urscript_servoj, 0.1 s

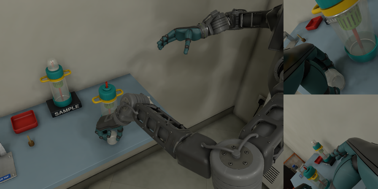R joints 58 42 -63 136 21 -58 132, 456 50 256, 18 92 -35, 98 -20 -1, 96, tips 15 -12 123, 21 106 124, 4 106 125, -13 106 121. L joints 73 72 -86 105 53 -55 55, 570 384 26, -2 -1 -100, -99 -17 2, 31, tips 15 -22 124, 24 -68 126, 6 -67 125, -10 -40 63. Torso joints 255. Base. Camera 231 874 727, 31 -70 -65, -92 -40 0
servoj([1.0100, 0.7349, -1.1063, 2.3818, 0.3630, -1.0109, 2.2970]) # right
rq_move(0) # right
set_thumb([0.015, -0.012, 0.123]) # right
set_index([0.021, 0.106, 0.124]) # right
set_middle([0.004, 0.106, 0.125]) # right
set_ring([-0.013, 0.106, 0.121]) # right
servoj([1.2720, 1.2554, -1.5028, 1.8294, 0.9200, -0.9642, 0.9549]) # left
rq_move(173) # left
set_thumb([0.015, -0.022, 0.124]) # left
set_index([0.024, -0.068, 0.126]) # left
set_middle([0.006, -0.067, 0.125]) # left
set_ring([-0.010, -0.040, 0.063]) # left
set_torso([0.255])
set_base([0.000, 0.000, 0.0000])

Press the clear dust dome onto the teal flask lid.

set_index([0.022, 0.106, 0.124]) # right
set_ring([-0.013, 0.107, 0.121]) # right
servoj([1.2789, 1.2588, -1.4969, 1.8342, 0.9295, -0.9741, 0.9479]) # left
rq_move(213) # left
set_thumb([0.016, -0.039, 0.120]) # left
set_index([0.023, -0.059, 0.123]) # left
set_middle([0.006, -0.061, 0.123]) # left
set_ring([-0.010, -0.040, 0.060]) # left
set_base([0.000, 0.000, 0.0003])
